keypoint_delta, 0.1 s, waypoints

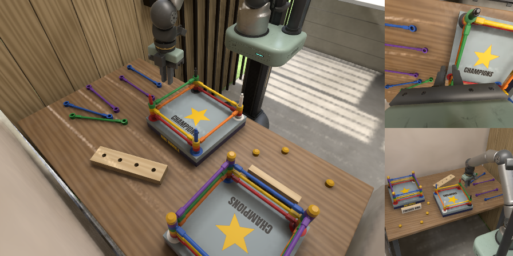R -100 499 684, -5 100 -1, 87 4 -50, 16. Base. Camera 654, -2 74 67, 100 2 0

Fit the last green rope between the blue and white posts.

R462517496482496487489501506 B500501500
